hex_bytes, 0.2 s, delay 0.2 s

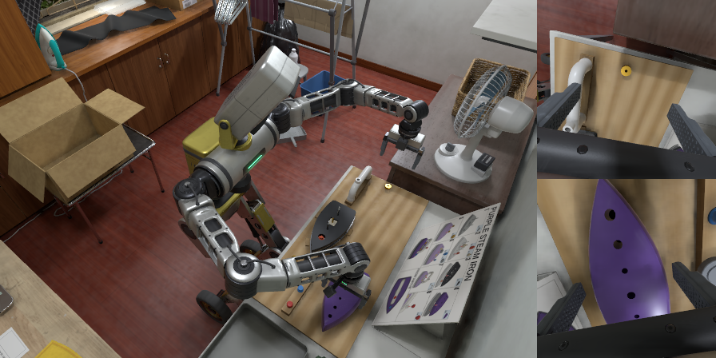R 217 1008 464, 0 100 0, -83 0 56, 110. L 466 895 922, 0 100 0, 81 0 -59, 110. Base. Camera 1065, 0 74 68, 100 0 0

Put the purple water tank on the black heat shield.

7FC801872800800800000800800800800800800000800800800
